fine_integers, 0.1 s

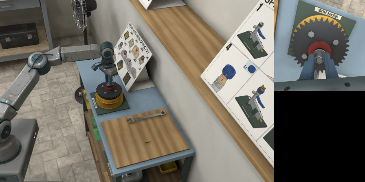R 561 402 984, 2 2 -100, -66 75 0, 18. Base. Camera 639 -905 2067, 5 75 -66, 100 -3 4
56106,40229,98449,-10952,29176,158,1802,0,0,0

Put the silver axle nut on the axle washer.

55978,40265,98379,-7923,30210,209,16,-3,6,0
